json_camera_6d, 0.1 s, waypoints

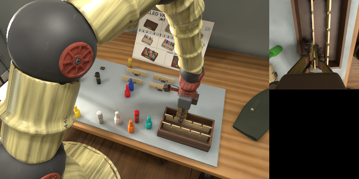R 204 129 924, 2 69 72, -36 68 -64, 3. Base. Camera 820, -1 -69 -72
{"arm": {"position": [0.204, 0.129, 0.924], "rotation": [0.933, 0.246, -0.263, -0.360, 0.678, -0.642], "gripper": 0.003}, "base": [0.000, 0.000, 0.000]}

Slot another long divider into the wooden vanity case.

{"arm": {"position": [0.204, 0.132, 0.928], "rotation": [0.935, 0.246, -0.257, -0.355, 0.677, -0.644], "gripper": 0.000}, "base": [0.000, 0.000, 0.000]}
